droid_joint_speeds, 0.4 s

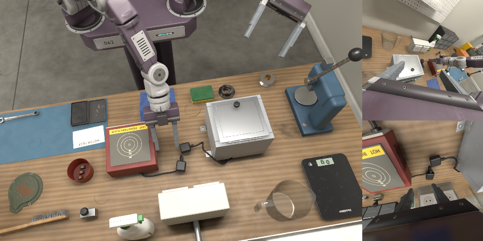R joints -35 52 98 94 -19 114, 535 38 140, 55 -1 -83, -2 100 -3, 56. L joints 66 26 101 51 84 73, 368 378 382, 59 -59 -56, -47 -81 35, 110. Torso joints 805. Camera 898 77 1016, -45 2 -89, 15 99 -5

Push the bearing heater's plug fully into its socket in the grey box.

[-0.33, 0.79, -1.00, 0.36, -0.67, 0.35, 0.54, 0.00, -0.02, 0.02, 0.00, -0.01, 0.00, 0.00, 0.000]
